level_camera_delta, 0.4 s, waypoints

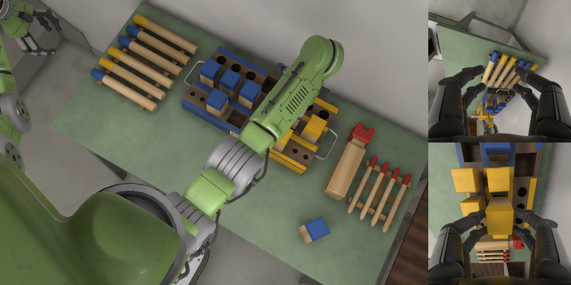R 216 1009 439, -1 100 -1, 53 1 85, 42, tips 18 -28 146, 18 29 146, -18 29 146, -18 -28 146. L -480 970 627, 36 93 7, 18 -14 97, 52, tips 19 34 146, 18 -34 146, -18 -34 146, -18 34 146. Base. Camera 1199, -1 95 31, 100 2 0

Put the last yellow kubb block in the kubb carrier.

R500509500501500500485t500523492i500467486m500466486r500533487 L499500500500500500499t500500500i500499500m500499500r500500500 B500500500
